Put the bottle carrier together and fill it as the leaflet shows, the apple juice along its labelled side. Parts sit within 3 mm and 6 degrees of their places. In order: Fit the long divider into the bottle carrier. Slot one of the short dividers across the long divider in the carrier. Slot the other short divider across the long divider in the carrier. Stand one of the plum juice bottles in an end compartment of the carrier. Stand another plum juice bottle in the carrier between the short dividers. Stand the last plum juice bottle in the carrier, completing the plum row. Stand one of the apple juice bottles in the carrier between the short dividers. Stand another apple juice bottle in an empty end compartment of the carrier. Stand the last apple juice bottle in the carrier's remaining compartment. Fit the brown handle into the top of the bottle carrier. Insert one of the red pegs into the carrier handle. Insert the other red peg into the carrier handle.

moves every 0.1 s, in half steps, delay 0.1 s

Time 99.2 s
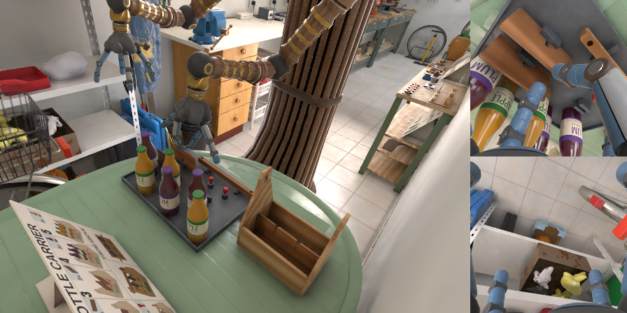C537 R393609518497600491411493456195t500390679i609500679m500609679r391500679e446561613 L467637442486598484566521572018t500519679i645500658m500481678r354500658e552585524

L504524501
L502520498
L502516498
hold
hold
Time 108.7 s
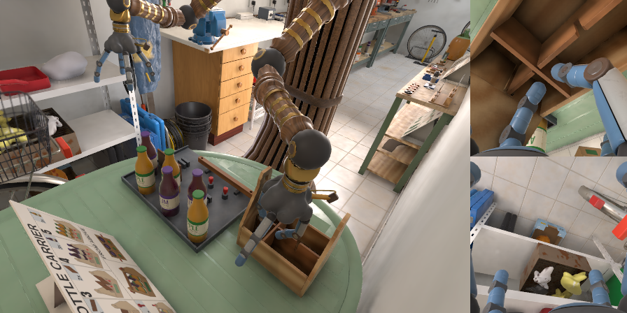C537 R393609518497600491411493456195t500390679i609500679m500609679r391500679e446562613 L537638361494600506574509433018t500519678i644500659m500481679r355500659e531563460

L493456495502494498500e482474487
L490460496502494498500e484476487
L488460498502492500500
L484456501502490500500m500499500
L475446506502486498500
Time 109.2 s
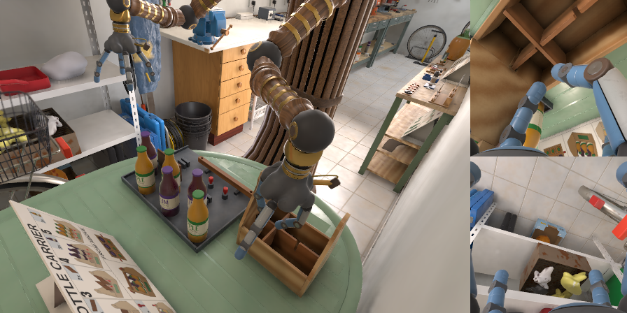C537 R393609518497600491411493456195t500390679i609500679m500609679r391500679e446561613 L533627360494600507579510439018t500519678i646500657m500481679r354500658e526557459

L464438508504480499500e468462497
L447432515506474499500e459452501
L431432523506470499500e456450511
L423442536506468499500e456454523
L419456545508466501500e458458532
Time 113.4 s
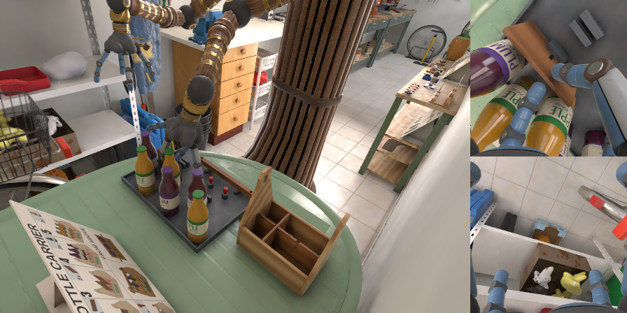C537 R393609518497600491411493456195t500390679i609500679m500609679r391500679e446562613 L456643431466594503562520576018t500519678i646500657m500481679r354500657e504537522

hold
L502498500
hold
Lt500498500m500503500
Lt500496500m500505500
hold
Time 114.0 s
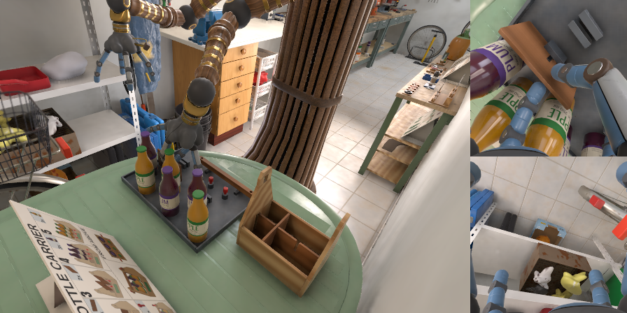C537 R393609518497600491411493456195t500390679i609500679m500609679r391500679e446561613 L456643430466594503562520576015t500517678i646500657m500483679r354500657e504537522

Lt500496501m500505500
Lt500496501m500505500
Lt500495500m500505500
Lt500494500m500506500
Lt500498499m500503499
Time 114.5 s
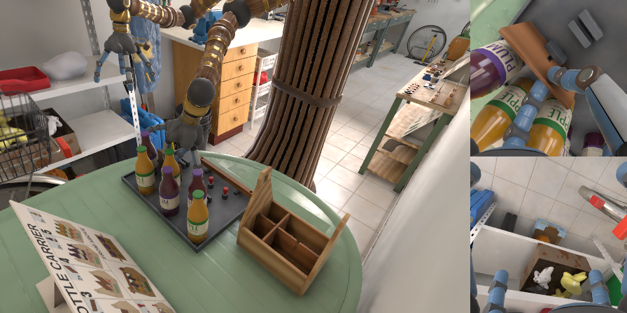C537 R393609518497600491411493456195t500390679i609500679m500609679r391500679e446561613 L456643430466594503562520576003t500511680i646500657m500488680r354500657e504537522

Lt500492494i497500503m500514491r503500503
Lt500485489i494500505m500524482r508500506
L502496500t500480486i492500506m500529478
L502484500t500481488i492500506m500528480r508500506
L504470499i492500506r508500506
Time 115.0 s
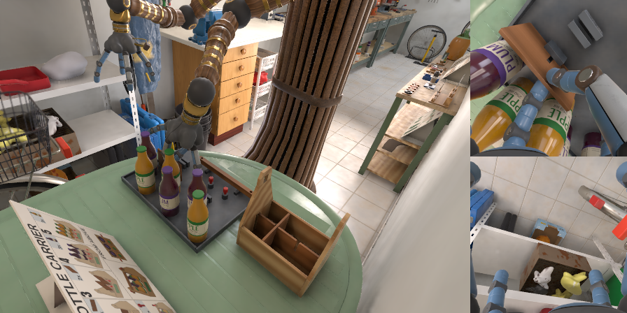C537 R393609518497600491411493456195t500390679i609500679m500609679r391500679e446561613 L456642431466594503562520576000t500509678i638500663m500490678r362500664e504537522

L506456499498498500500i492500505r508500505
L508444499i492500505r508500505e488472510
L521430493500494500500i492500505r508500505e485462508
L536420488502490500500i492500504r508500505e485460508
L546414479502486500500i492500504r509500505e484460501
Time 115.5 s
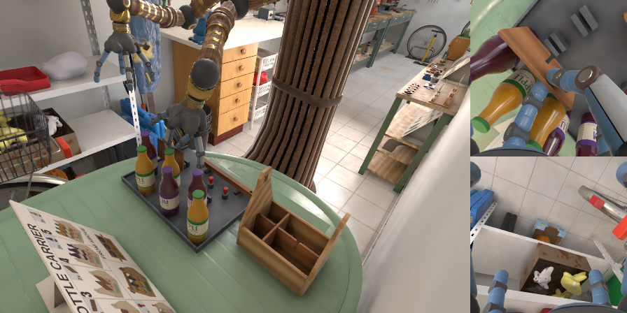C537 R393609518497600491411493456195t500390679i609500679m500609679r391500679e446561613 L461625429466594501558521579000t500510678i626500671m500490678r375500672e501528527

L552412470502484500500i493500504r509500504e483460493
L555416461502482498500e483462481
L557422451502482498500i496500503r504500502e481462470
L556428442502480498500i495500503e480464460
L557434437502478498500e482468452
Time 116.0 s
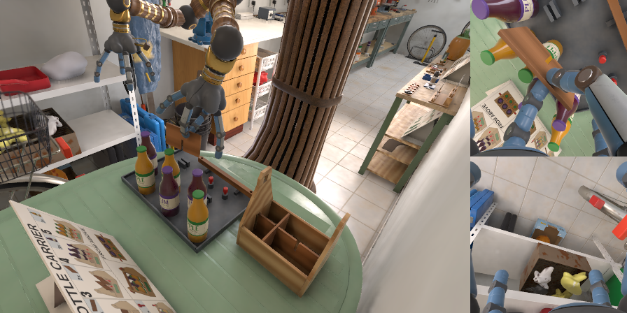C537 R393609518497600491411493456195t500390679i609500679m500609679r391500679e446562613 L475603417466594496543519588000t500510678i618500676m500490678r384500676e497517522

L556438432502478500500e483470444
L557444426500478500500e486474439
L554452422500476498500e488472427
L552458417502474498500
L555468416502474500500
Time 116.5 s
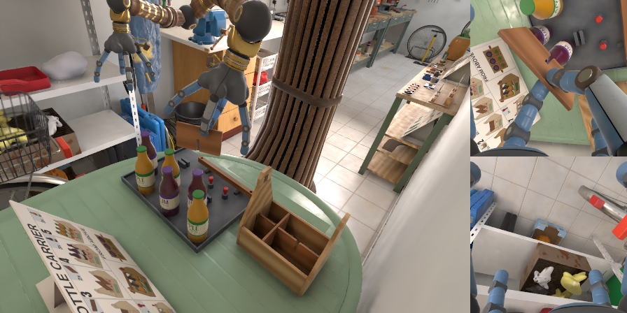C537 R393609518497600491411493456195t500390679i609500679m500609679r391500679e446562613 L489589396468594490522518596000t500510678i616500677m500490678r384500677e493509504

L557478412500472500500
L559490413500470500500e503490421
L563500415500468500500e507492420
L568512422500466500500e512504427
L570524431500464500500e515514434
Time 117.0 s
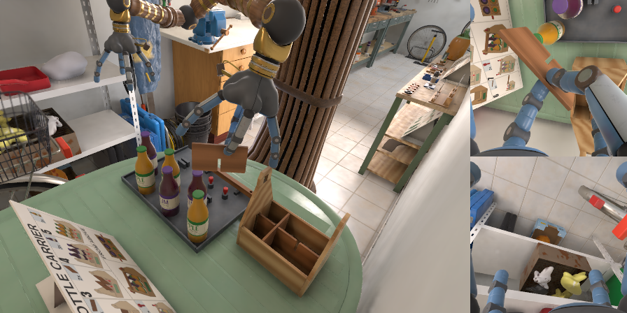C537 R393609518497600491411493456195t500390679i609500679m500609679r391500679e446561613 L506587372473595483493516598000t500510678i616500677m500490678r384500677e494507482

L576534444500464502500e515518446
L580542457500464502500e516522452
L582546469500464500500e516526462
L582550481500464500500e515526470
L583552488500464500500
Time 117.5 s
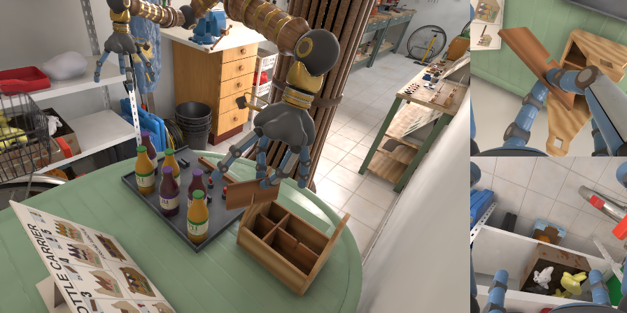C537 R393609518497600491411493456195t500390679i609500679m500609679r391500679e446562613 L527599360479595475460515590000t500510678i616500677m500490678r384500677e498513469

L584556494500462500500
L584558498500462500500
L582558497500464502500
L577556499500466502500e519522471
L569550499500470500500
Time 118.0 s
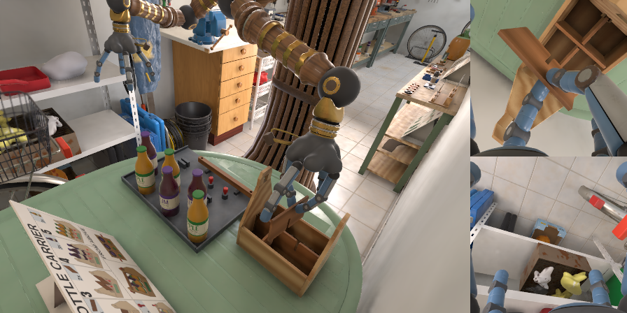C537 R393609518497600491411493456195t500390679i609500679m500609679r391500679e446561613 L550616358488595470431513571000t500510678i616500677m500490678r384500677e503520462

L548538502500478500500
L530524503500486500500
L514508502
L506500501
hold
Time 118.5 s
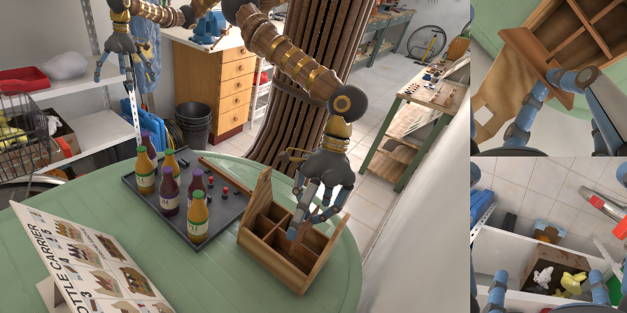C537 R393609518497600491411493456195t500390679i609500679m500609679r391500679e446561613 L557621358491595469423513562000t500510678i616500677m500490678r384500677e505523459

hold
hold
hold
L500500500
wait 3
L502502500504502503500
L502508500505504505500
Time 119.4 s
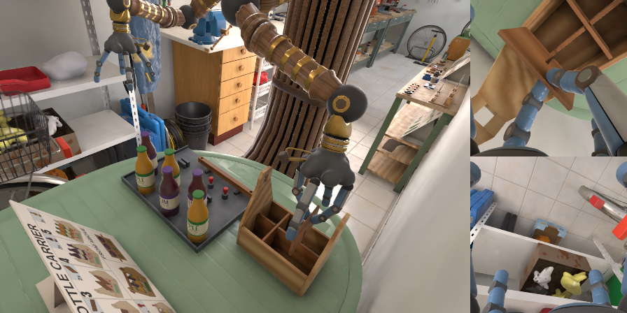C537 R393609518497600491411493456195t500390679i609500679m500609679r391500679e446561613 L557622358491595470423513562000t500510678i616500677m500490678r384500677e505523459

L502516498505504507500
L502522498505504507500
L504526499
L504530501500502502500
L502530502e507514497
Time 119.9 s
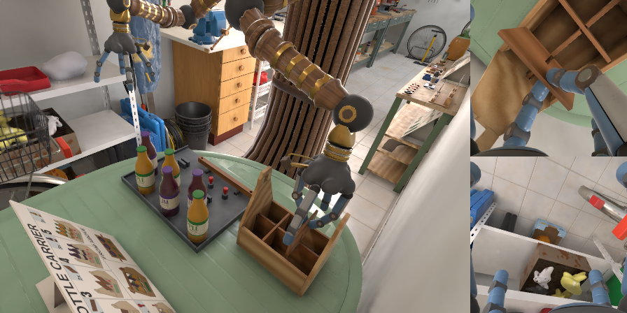C537 R393609518497600491411493456195t500390679i609500679m500609679r391500679e446561613 L557628358486595474425507565000t500510678i616500677m500490678r384500677e508527455

L502530502
L502530500
L502530500
L502530500
L502530500
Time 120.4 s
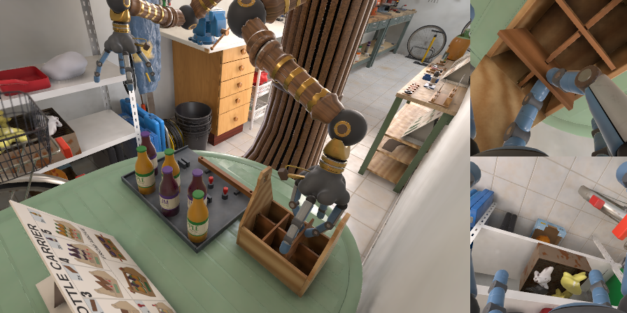C537 R393609518497600491411493456195t500390679i609500679m500609679r391500679e446562613 L556636358486595474425507566000t500510678i616500677m500490678r384500677e510531455

L504526501
L504524503
L502520502
L502514500
hold
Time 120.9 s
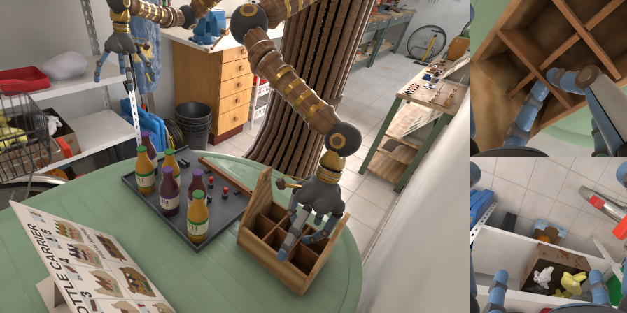C537 R393609518497600491411493456195t500390679i609500679m500609679r391500679e446562613 L557643358486595474425507566000t500510678i616500677m500490678r384500677e512535455

L502500500
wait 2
Lt500490494m500514491
Lt500500501m500501500
Lt500501500m500499500
Lt500501499m500499499
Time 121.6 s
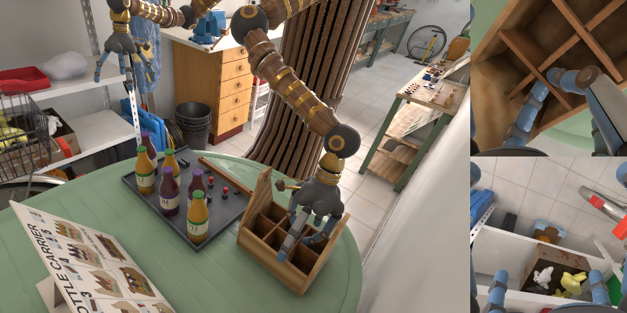C537 R393609518497600491411493456195t500390679i609500679m500609679r391500679e446562613 L557644358486595474425507566002t500511679i616500677m500489679r384500677e512535455

Lt500502499m500498499
Lt500502499m500498499
Lt500507500i513500493m500493500r488500494
Li517500491r480500489
Li517500490m500495501r480500488
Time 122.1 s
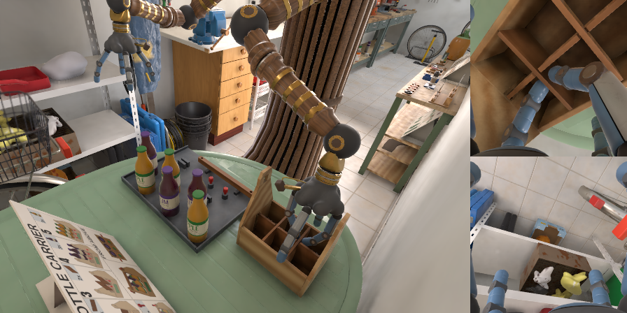C537 R393609518497600491411493456195t500390679i609500679m500609679r391500679e446562613 L557644358486595474425507566012t500517678i622500674m500485678r378500674e512535455

Li516500489r484500489
L502492500i514500489r488500491e497488495
L502480500r492500493
L500470500i506500495
L496460499r499500499
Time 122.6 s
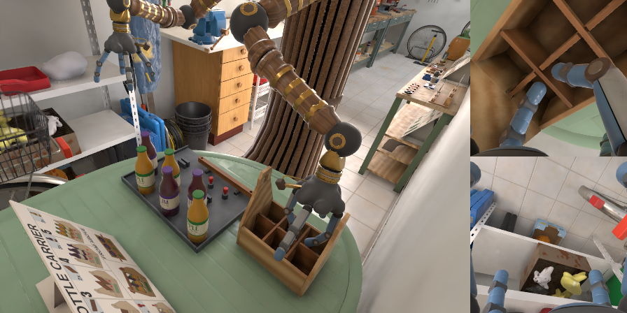C537 R393609518497600491411493456195t500390679i609500679m500609679r391500679e446562613 L557641358485595473425507566018t500519679i644500659m500481679r356500660e511532454

L488450498
L478438498r497500497
L466426496500500502500r495500496e474450510
L456418495500502502500e472442512
L450414496500502502500e473444518
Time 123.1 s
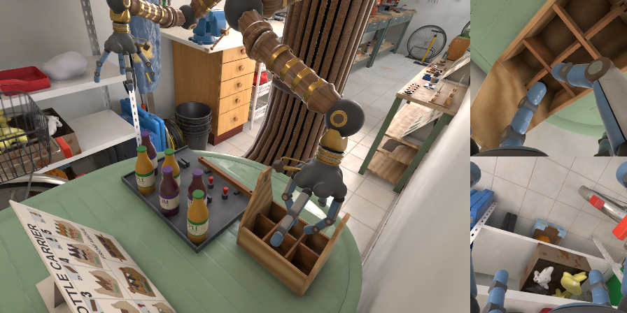C537 R393609518497600491411493456195t500390679i609500679m500609679r391500679e446562613 L550624357485595473425507566018t500519679i646500658m500481679r357500661e505520457

L444416497r497500497e474444522
L439422504500502502500e472446532
L433432515499502504500e473452540
L426446530497502504500r497500497e473460554
L422464544497502504500e472468568
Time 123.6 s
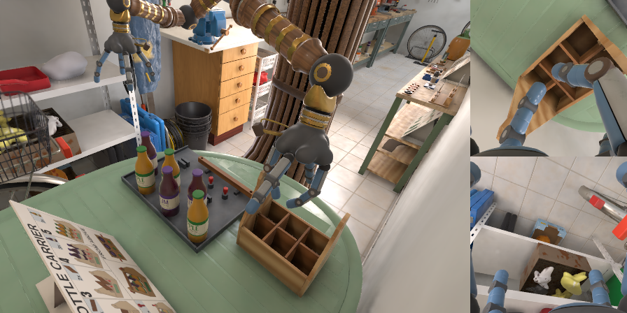C537 R393609518497600491411493456195t500390679i609500679m500609679r391500679e446561613 L532603359482594472426506567018t500519679i646500658m500481679r357500660e497506469

L424484556497502506500e478482573
L427502563497504506500e481490578
L427516563497504508500e485498579
L423524558496506510500e490504571
L422528552494506511500
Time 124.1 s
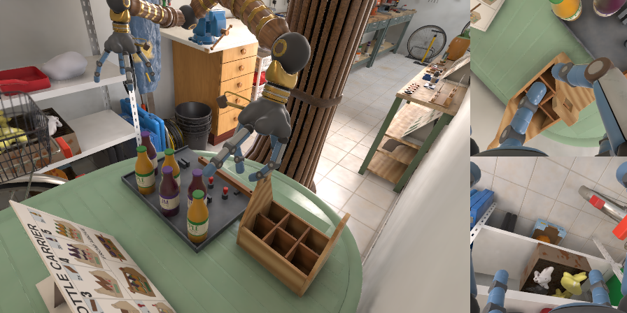C537 R393609518497600491411493456195t500390679i609500679m500609679r391500679e446562613 L510602376476592470428504569018t500519679i646500658m500481679r357500660e492503491

L421532548494506511500
L423532546494506511500
L430530543496506512500
L444524533496506510500e502512535
L464516522497504506500e501502520
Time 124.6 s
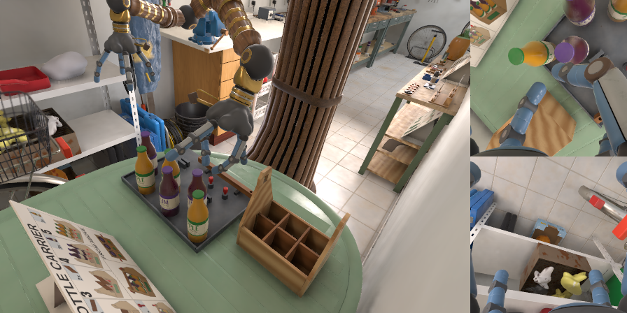C537 R393609518497600491411493456195t500390679i609500679m500609679r391500679e446561613 L488610388465588467431500573018t500519679i646500658m500481679r357500660e492508506

L484506512e501502508
L495502505
hold
hold
Lt500503500m500496500
Lt500509500m500491500
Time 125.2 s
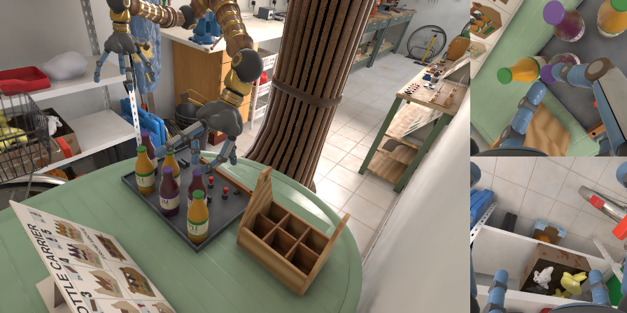C537 R393609518497600491411493456195t500390679i609500679m500609679r391500679e446562613 L484612391464587466432500573019t500519679i646500658m500481679r357500660e492508508

Lt500511500m500489500
hold
hold
hold
L502500498
